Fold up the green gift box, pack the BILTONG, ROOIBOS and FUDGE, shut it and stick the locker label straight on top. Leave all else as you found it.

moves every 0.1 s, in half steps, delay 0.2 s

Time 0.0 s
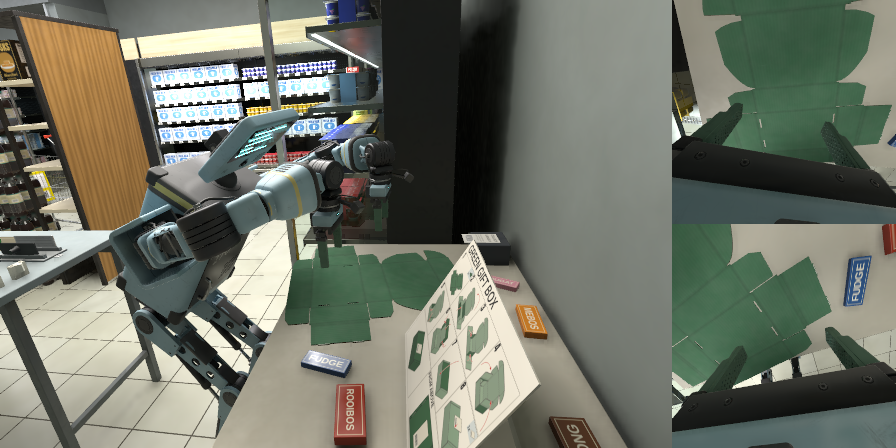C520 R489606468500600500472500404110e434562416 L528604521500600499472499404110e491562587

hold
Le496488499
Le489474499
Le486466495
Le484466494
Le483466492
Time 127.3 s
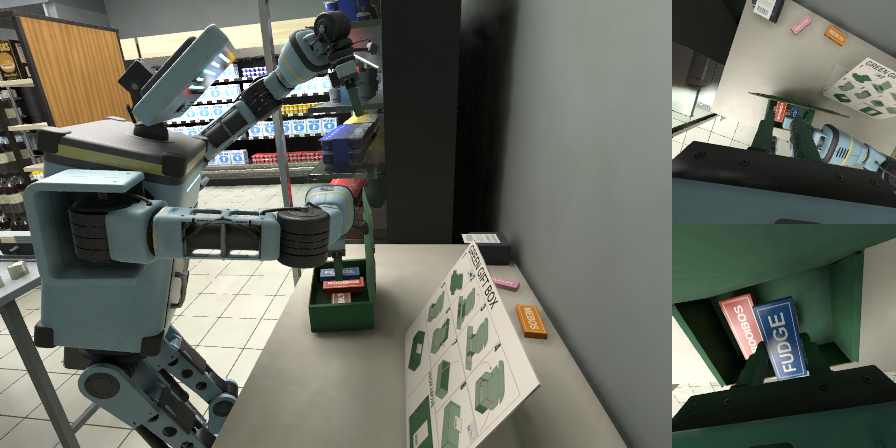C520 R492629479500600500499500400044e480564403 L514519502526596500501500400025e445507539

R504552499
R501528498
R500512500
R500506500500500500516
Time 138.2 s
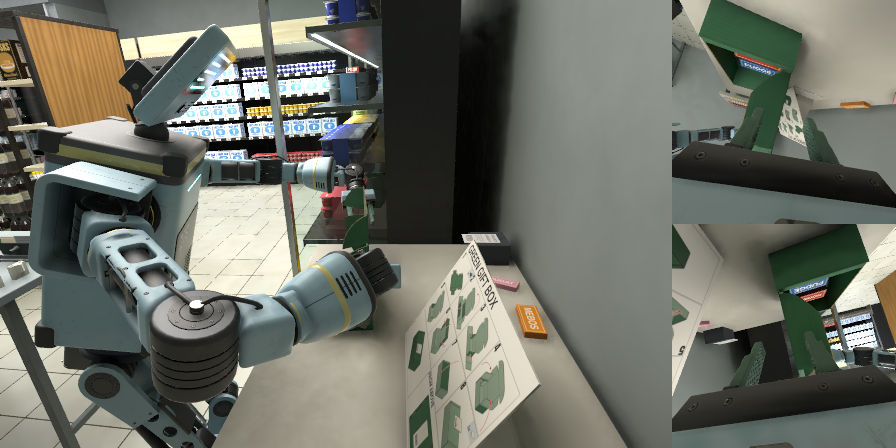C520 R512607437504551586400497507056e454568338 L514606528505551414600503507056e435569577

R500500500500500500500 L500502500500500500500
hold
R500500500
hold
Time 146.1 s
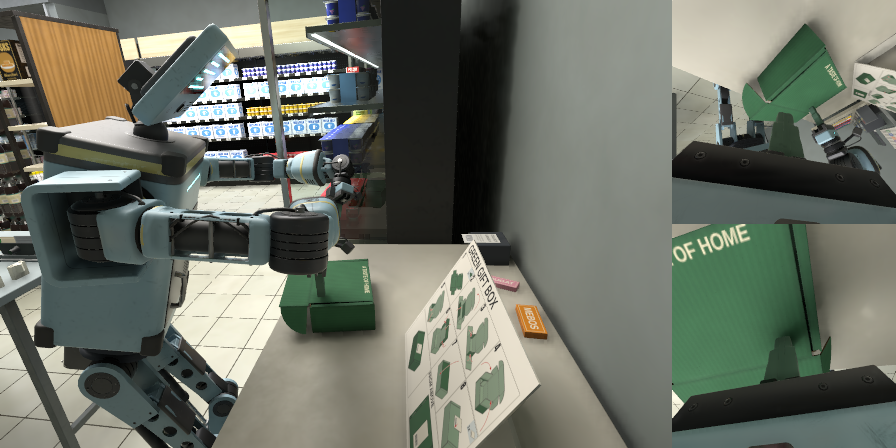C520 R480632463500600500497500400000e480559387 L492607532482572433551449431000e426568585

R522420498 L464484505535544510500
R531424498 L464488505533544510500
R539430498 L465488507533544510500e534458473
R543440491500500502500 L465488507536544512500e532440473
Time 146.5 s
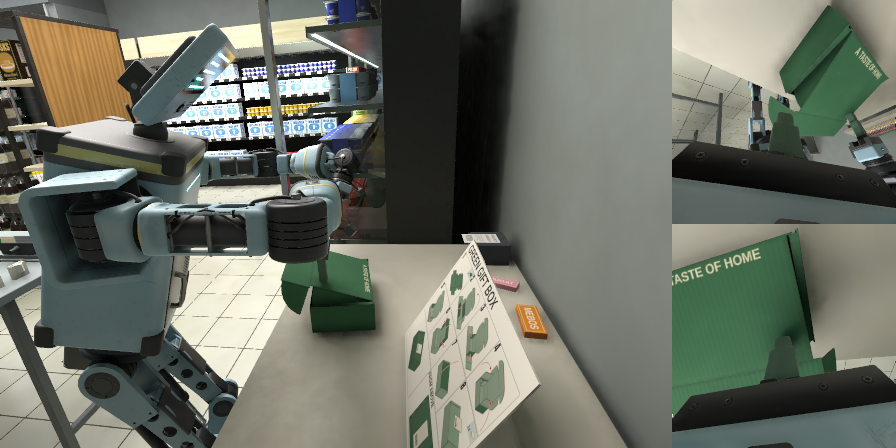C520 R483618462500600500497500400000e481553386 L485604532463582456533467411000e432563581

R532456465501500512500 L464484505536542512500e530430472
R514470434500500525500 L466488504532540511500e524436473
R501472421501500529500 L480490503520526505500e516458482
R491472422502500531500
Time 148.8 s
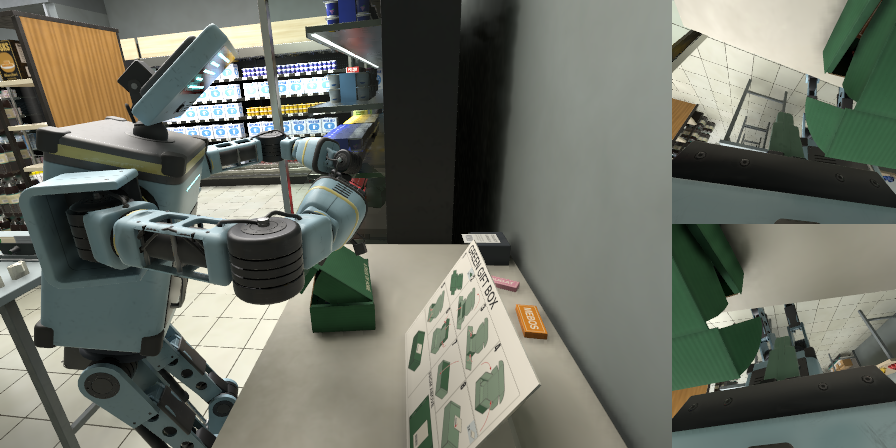C520 R470603435446584501497500400000e473553361 L475602531446584502497500400000e441546573

R502506539500498500500 L494506458502500500500
R501502535498498500500 L495504464502502500500
R500502531498498500500 L497502470
R499502527e507494527 L498502474
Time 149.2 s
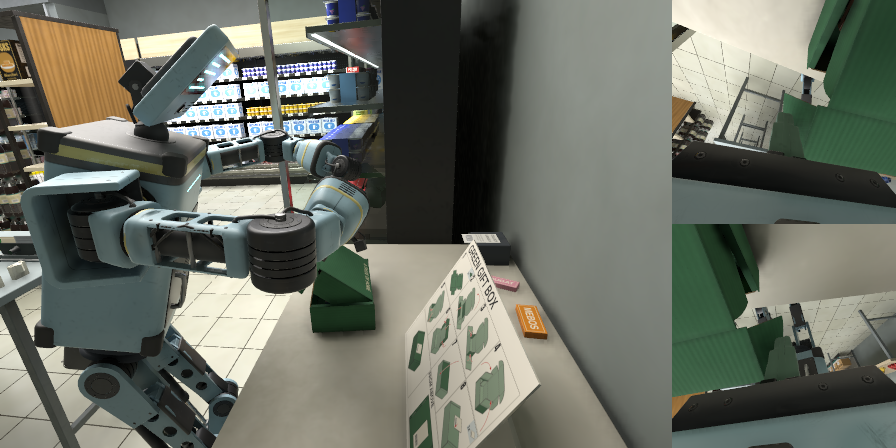C520 R470605443445583501499500400000e477555369 L473604522445583502497501400000e444545568

R500502523 L498502478500500500500
R500502516501500496500 L499504482500500498500
R492520510499500486500 L491520488500500485500
R484532510497498472500 L483532490501502473500
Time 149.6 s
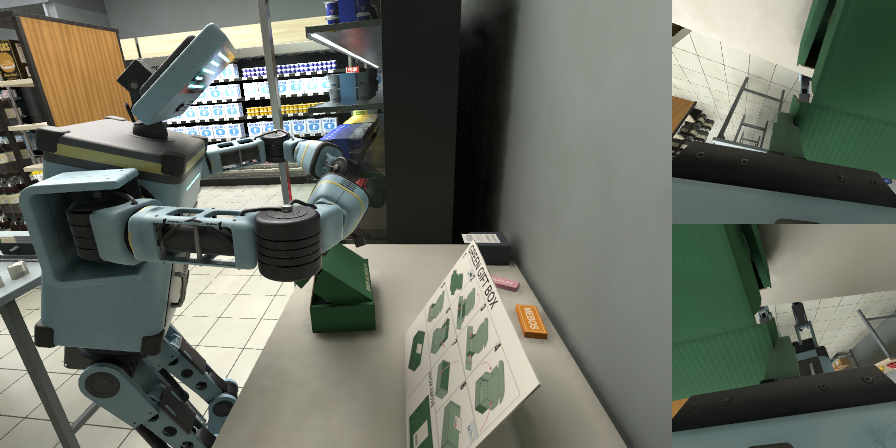C520 R470606449445583499500498400000e478554376 L473604517445583504497502400000e446545565

R482538511497498466500 L481540490502504467500
R484540510497498466500 L483540490501504465500
R486542510497500466500 L485542491500502467500
R488542509497500466500 L487542491500502467500
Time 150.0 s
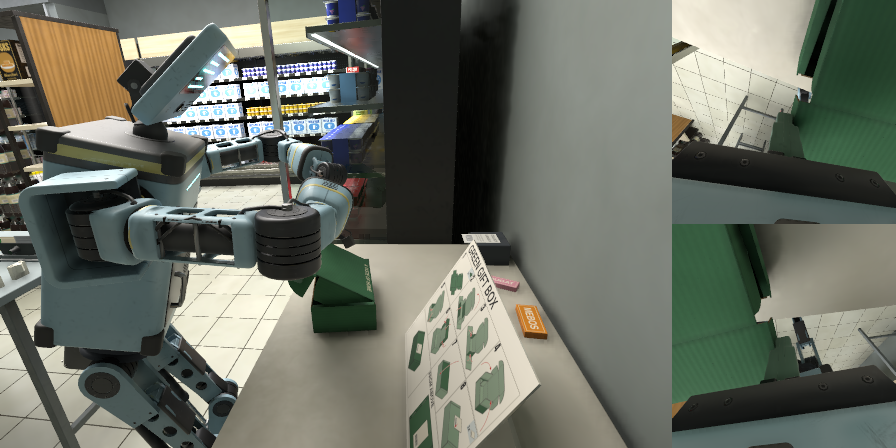C520 R467612449460591495501495400000e478553375 L470611517460591507496505400000e443545570

R490542511497498464500 L489542490501502465500
R492542510497498464500 L491542490501502465500
R494542510497500466500e508500533 L494544491499502465500
R498542509497500466500 L496544491499500465500
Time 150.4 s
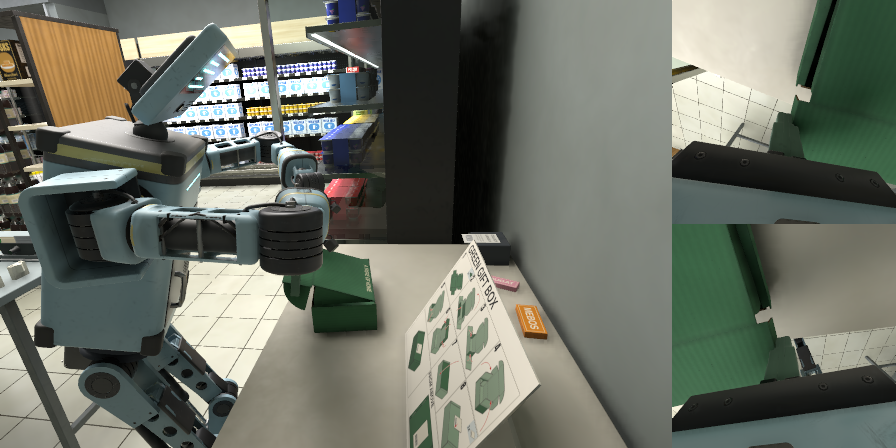C520 R464623449488599491500491400000e479553378 L467621517488599510496510401000e438547576

R501542510499500465500 L498544490497500466500
R501538510502500467500 L497540488496500468500
R501522510503500479500 L497524488497500480500
hold
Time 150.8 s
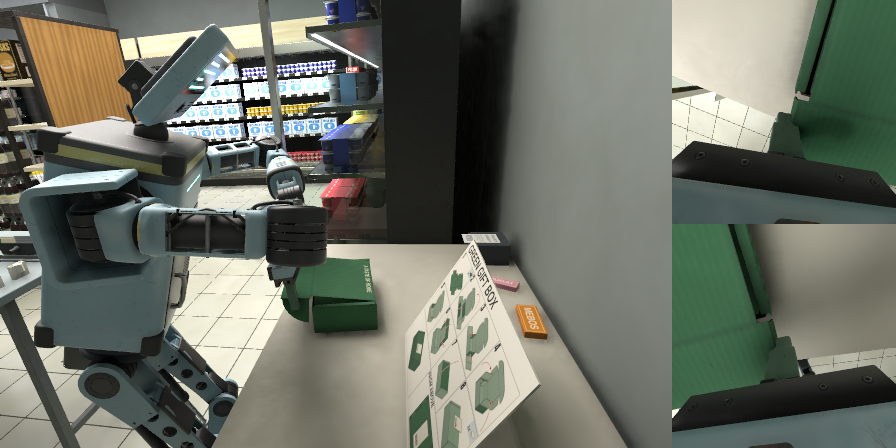C520 R464632448513598488498488401000e480555384 L467631517513598511499511401000e436551579

hold
R502514510503500487500 L502516491497502488500
R504526509504500476500 L504528491496502476500
R503518512507498480500 L501522489493502479500
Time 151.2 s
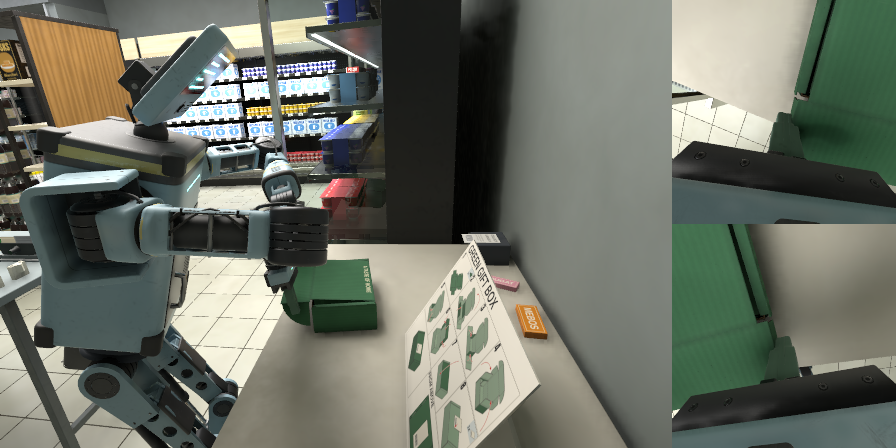C520 R464635448520597488497488401000e480556387 L467633517520597511499511401000e435553580

R503504512511496487500 L499506488489502488500
R501498512512496491500 L499500488488504493500
R501498512512498491500 L501500487486504493500
R503498512515498492500 L501500487486504493500
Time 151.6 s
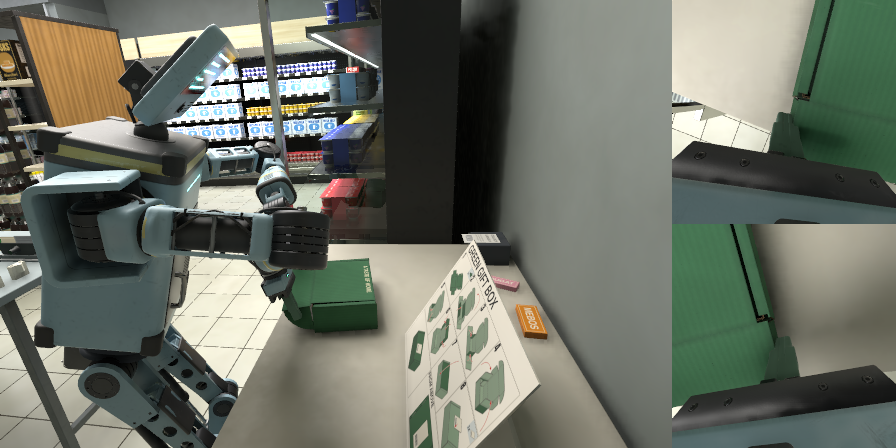C520 R464639449532594492497493400000e480559389 L467637517532595507500507400000e432557582

R503498512513496493500 L499500488488504493500
R502496510504498491500 L499500488496504493500
R500496508494502491500 L499498490506502492500
R500496508490502492500 L502498491510500491500
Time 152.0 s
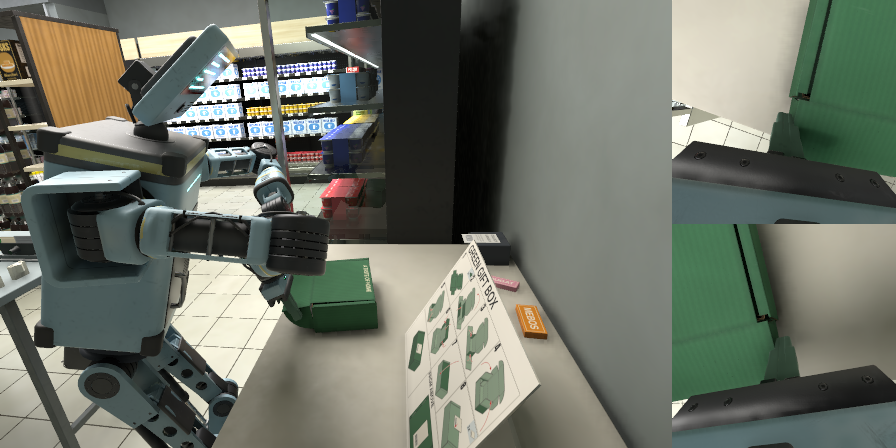C520 R465639449537593499498499400000e480560386 L467637517536593500499500400000e428558586

R504498507490502492500 L502500491510498491500
R508510508499502494500 L506512490502500493500
R511522510505500497500 L510524489495502497500
R509518510 L508522490494502500500
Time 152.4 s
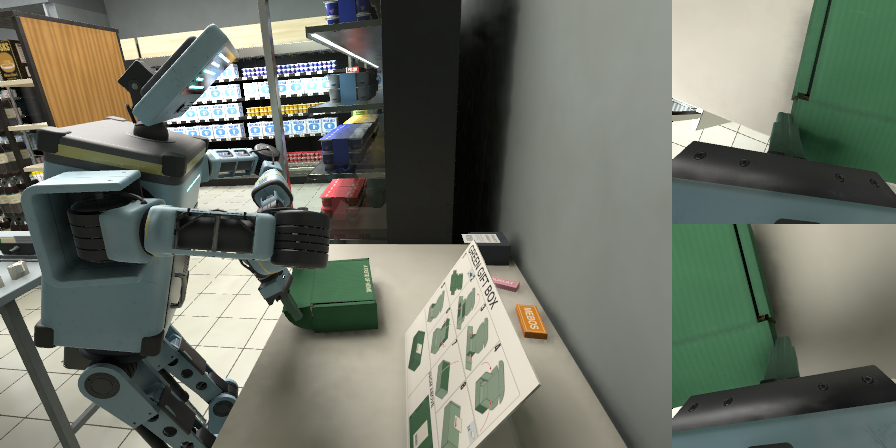C520 R465639448541591490496491400000e481561392 L468638517541591508501509400000e431560583

R507514511506500499500 L503516489
L501512489496502501500
hold
R502502510502498501500
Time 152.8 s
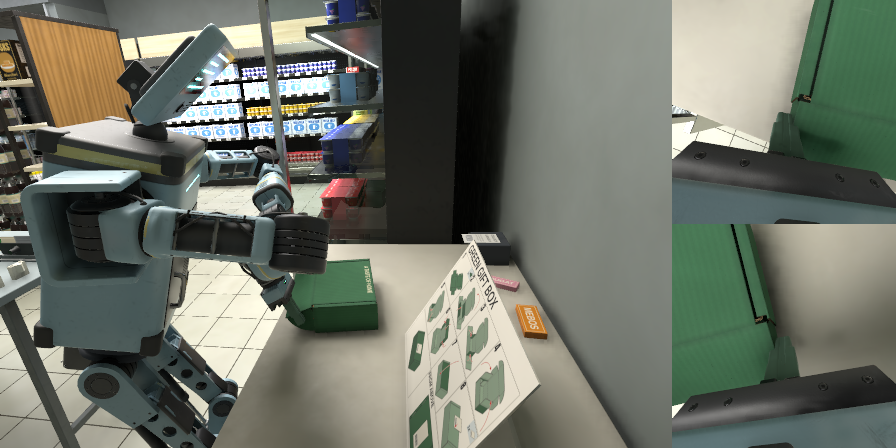C520 R466642448543590492495494400000e480563392 L469641517542590506501506400000e430562583

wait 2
R504502507 L503506489
R503504505503498503500 L505508486499500504500
R503508505503498514500 L505514486499500513500
R502514508502500522500 L503518487500502523500
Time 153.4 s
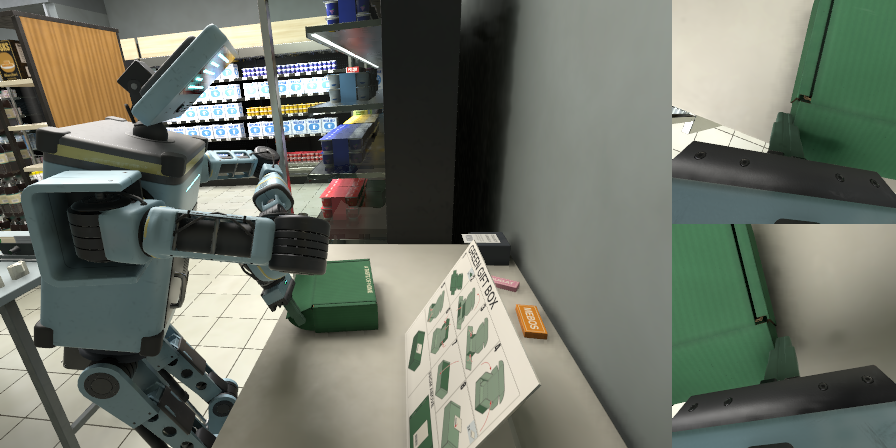C520 R467642448543590493496494400000e480563391 L470641517542590505501506400000e430562583

R502514508502500526500 L501518487498502525500
R500514506504498524500 L501518487498502523500
R498506500502498516500 L501516487498502517500
R495492489
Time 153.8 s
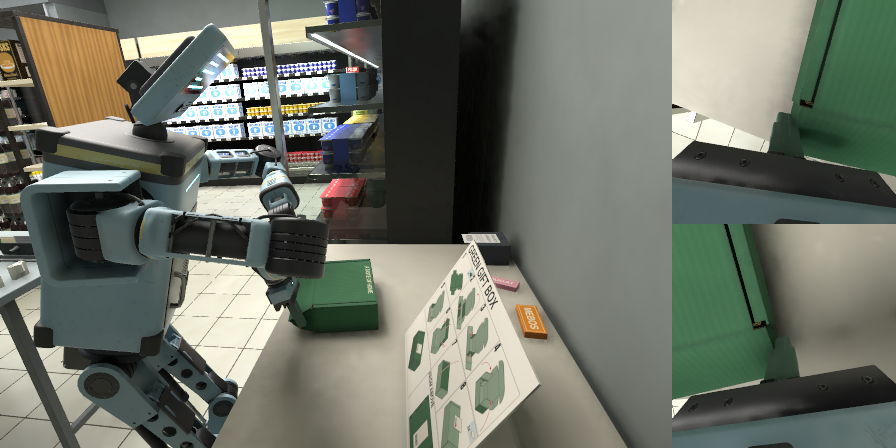C520 R467644448531595493497494400000e480562387 L470642517531595506501506400000e433561581

R486468479
R485442473e498456469
R518432483505500505500
R556430500509500510500
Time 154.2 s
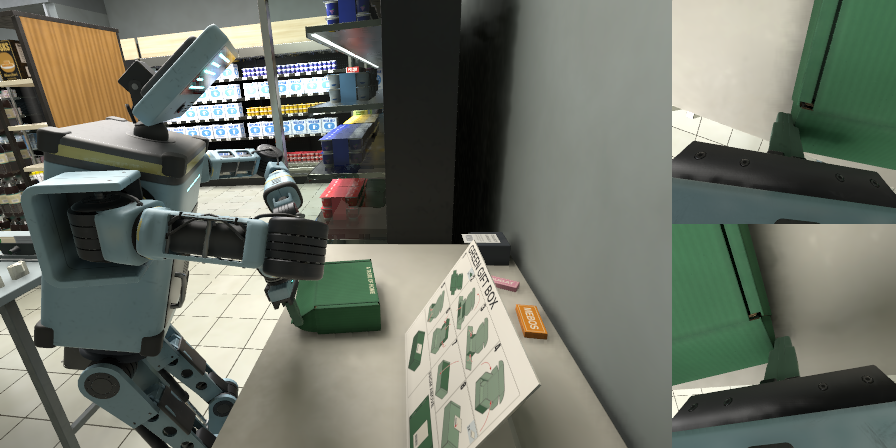C520 R465639445524597494498495400000e480560382 L470643515525597504499505400000e434560580

R578440513511500512500
R586454524511498512500
R589470533511498512500
R589484543513498509500
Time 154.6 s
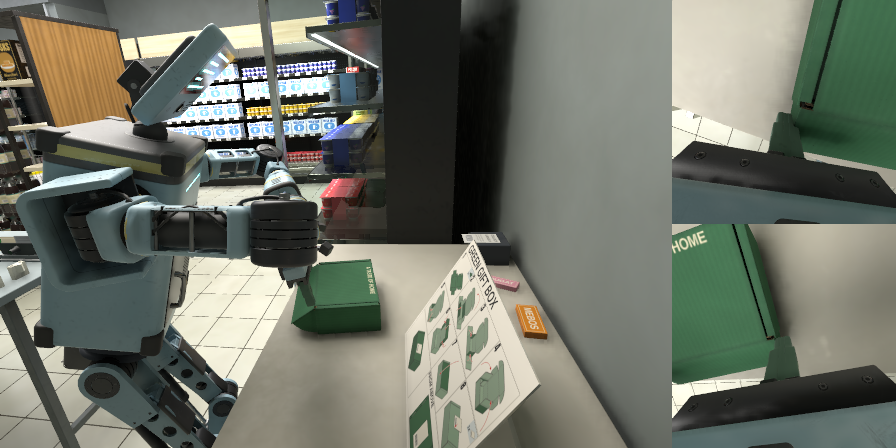C520 R477626446518598501498501400000e478549373 L470643515525597504500505400000e434560580

R584492555513498509500
R574494566511498510500e513506550
R553496579511500510500e514510564
R533504589513500509500e511520569
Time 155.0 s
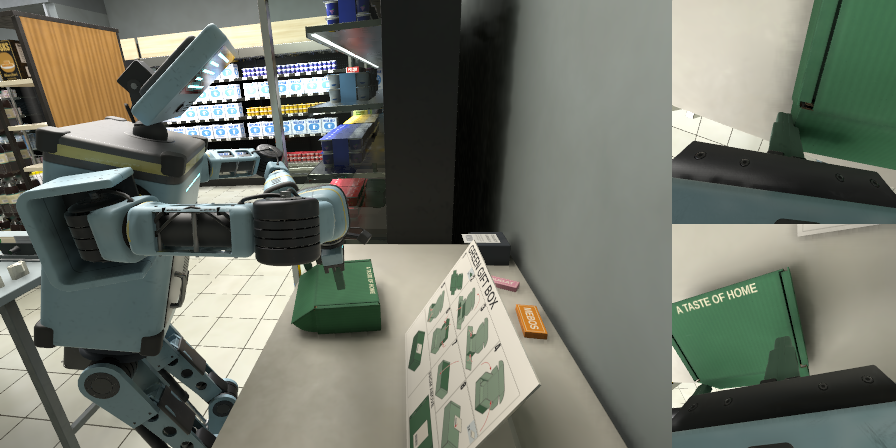C520 R495622457510599510499510401000e478549375 L470643515525597505500505400000e434560580

R519534574513498509500e508536558
R511558551513498509500
R504560524
R501538506 L498512500
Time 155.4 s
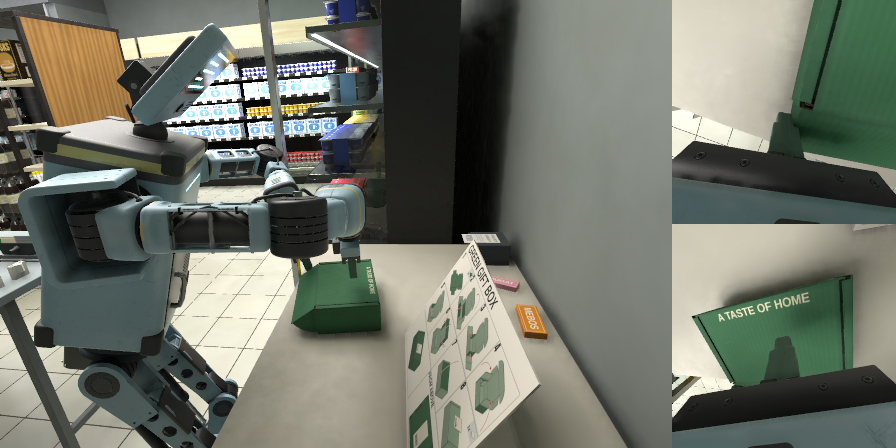C520 R502626473502598518499518402000e481553390 L470643515525597504499505400000e434560580

R500520500 L496506509
R500512498 L492496518
L487472530
L481450532
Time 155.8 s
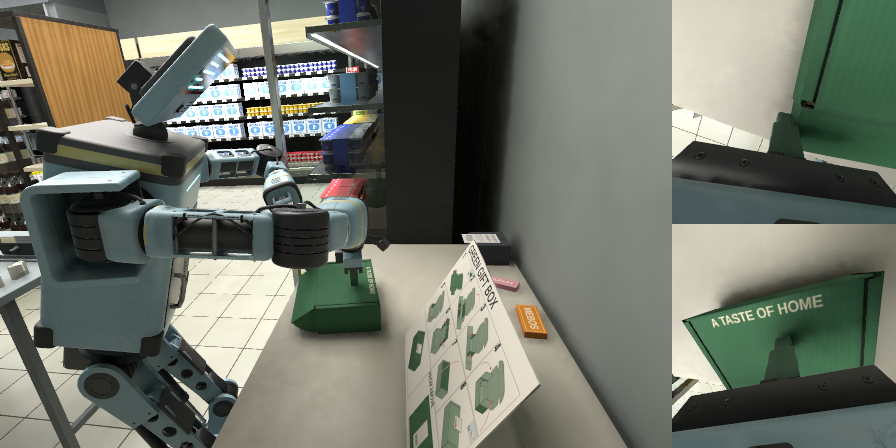C520 R502632475501598521499521402000e481559392 L470642515525597504499505400000e434560580

L467448492499500496500e488470511
L459458451498500490500
L468478422497500488500
L481498410497500488500
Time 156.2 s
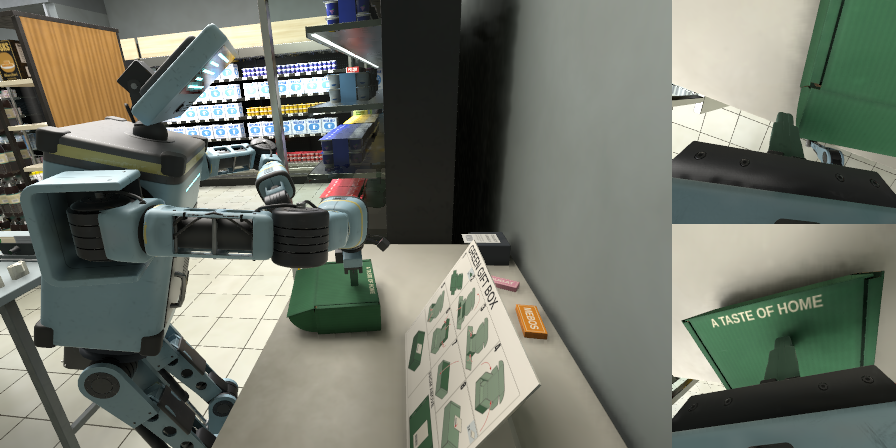C520 R502632475501598521499521402000e481559392 L463632517527596504499504400000e429555585

L491506405497502488500
L495508406497502486500
L496512412497502488500
L497514424496500491500e541528426
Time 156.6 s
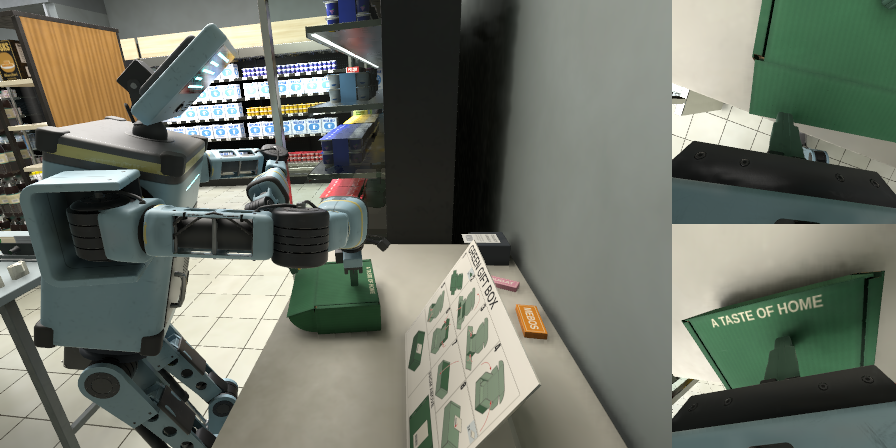C520 R502632475501598521499521402000e481559392 L459631497536593502499502400000e441559573

L499512449496500493500
L502508475
L502502491
hold
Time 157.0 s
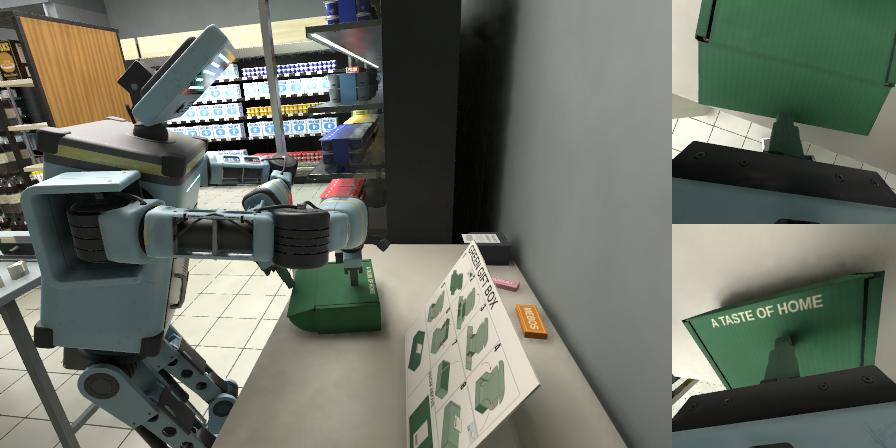C520 R502632475501598521499521402000e481559392 L459634483542591500499500400000e450565557

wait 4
L502502501
hold
hold
hold
R500514498 L516530496500498500500
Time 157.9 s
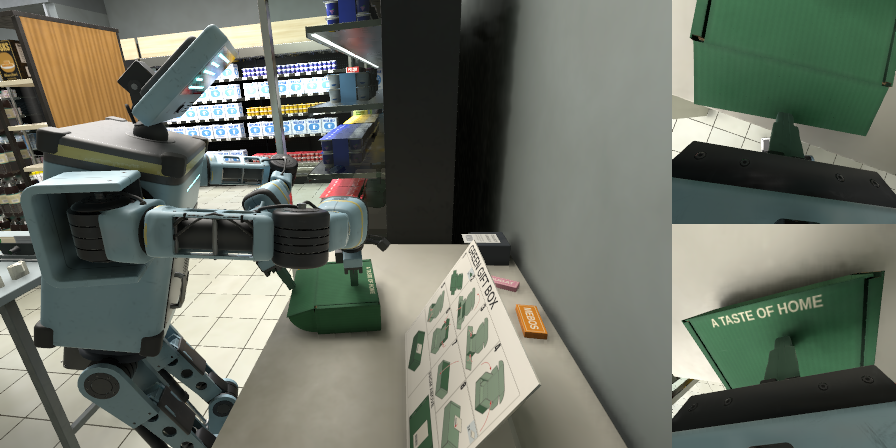C520 R502632475501598521499521402000e481559392 L459634483542591499499500400000e450566556

R498516499 L533556492500498498500
R498518499 L537552493500498498500
L538536497
R496518499 L541526498
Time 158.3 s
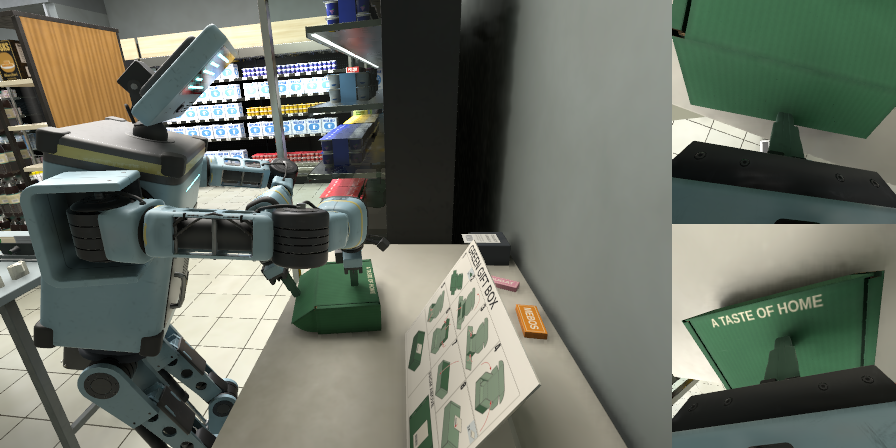C520 R502632475501598521499521402000e481559392 L463642482542591500500500400000e450569555

L547520496
R494520500 L549512498
R493520498 L549506500
R491520498 L544502501
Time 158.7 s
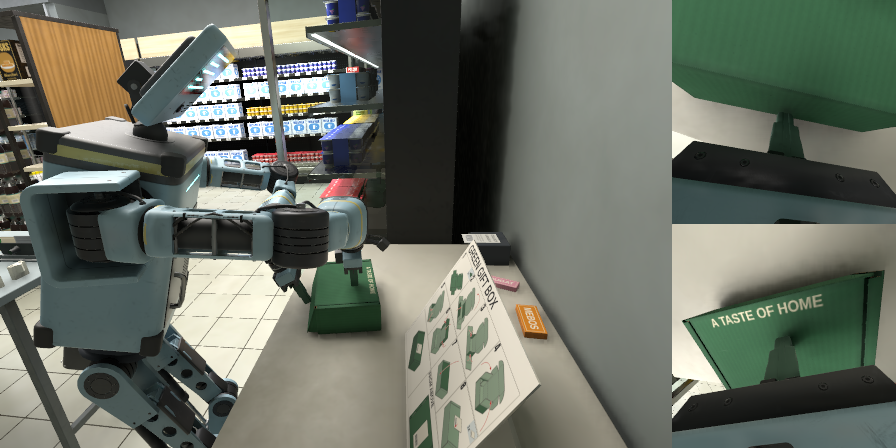C520 R502632475502598521499521402000e481559392 L470646481542591500500500400000e450571554

L533500502
L525496502
hold
R485520500
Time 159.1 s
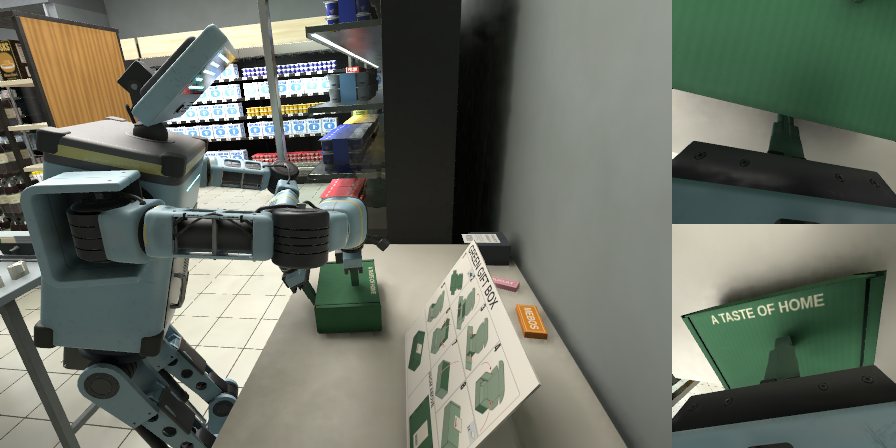C520 R503632475502598521499521402000e481559392 L475648481541591500500500400000e450571553

hold
L515494502
R489520499 L499488502
R496514499 L480478501
R500484498 L467458500
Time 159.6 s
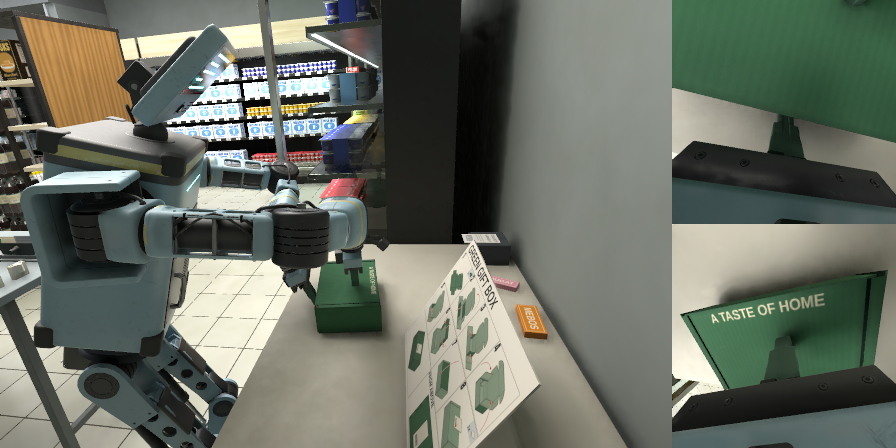C520 R503632475503598521499521402000e481559392 L476647481541591500500500400000e450570553

R504452499 L471432501
R508438500 L485412500
R508454498 L496406499
R504476499 L506414500
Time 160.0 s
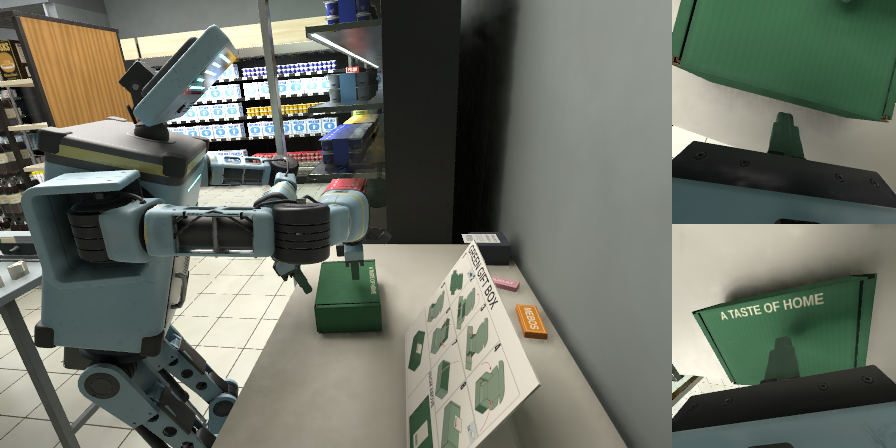C520 R504625476501598521499521402000e481557392 L470635482543590500500500400000e450566555

L511430501
L508460500
hold
hold
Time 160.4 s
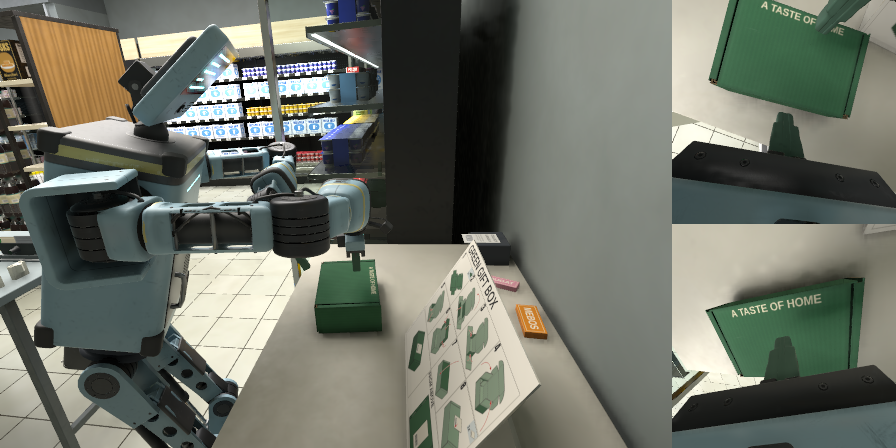C520 R505621475501598521499521402000e481553391 L471618482543590500500500400000e451555557

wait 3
R500502500
hold
hold
R500502500
hold
hold
B502500506
B506502517
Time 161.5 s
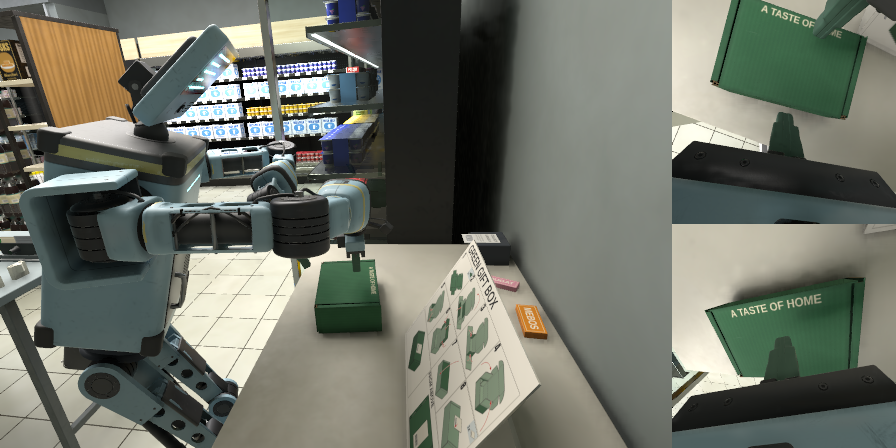C520 R505621475501598520499520402000e481553392 L471618482543590500500500400000e451554557

B511503530
B515505542
B518506552
B521508560
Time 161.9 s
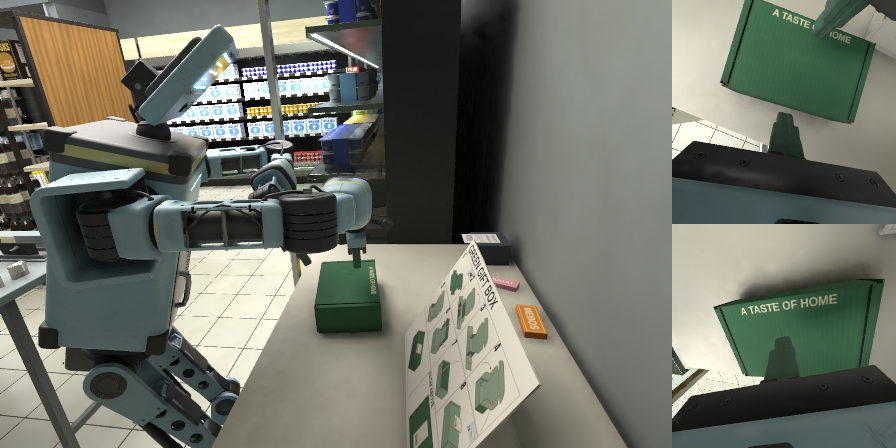C520 R506621482500598521504521402000e486553398 L472617487543590502505500400000e448554562

B523509566
B525509572
B526509575
L500500500 B526510576
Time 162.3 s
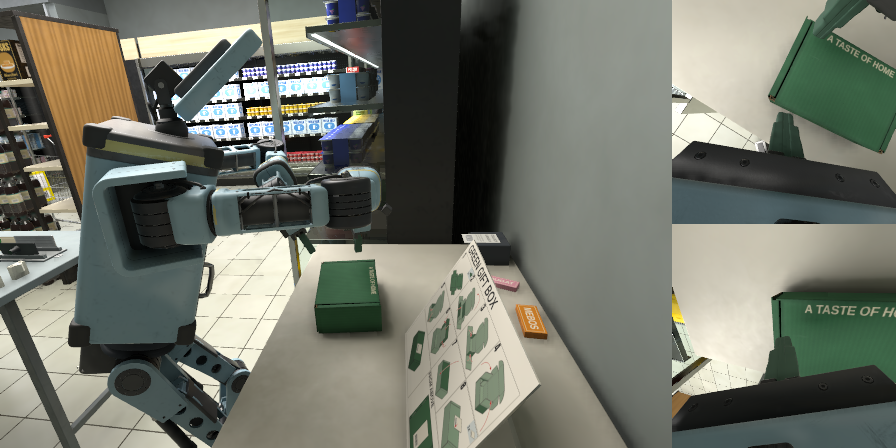C520 R507621506497598520519521404000e503553423 L474617505542590509520500402000e437554578

B525510574
B524509571
B523508566
B521507558
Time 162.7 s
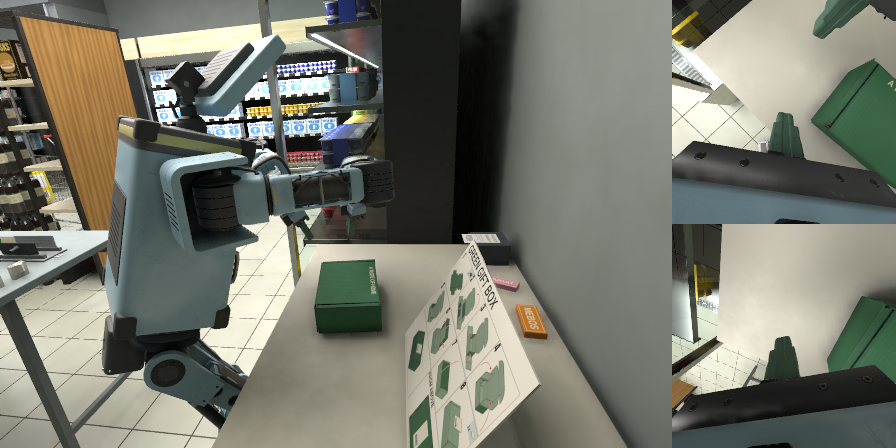C520 R502621546491598519542520412000e518553460 L469618537538590519544500410000e417554595

B517506549
B513505540
B510503528
B506501516
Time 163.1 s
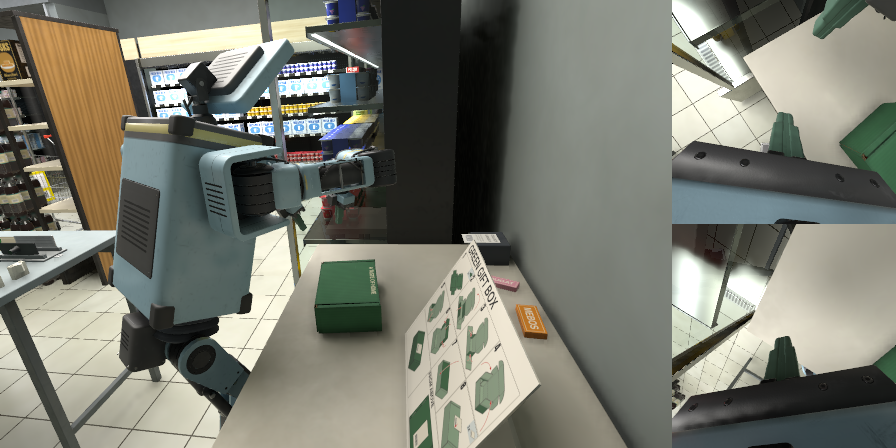C520 R492621572488598517558520421000e523553491 L462618558534591525560500420000e400554605

hold
hold
hold
hold
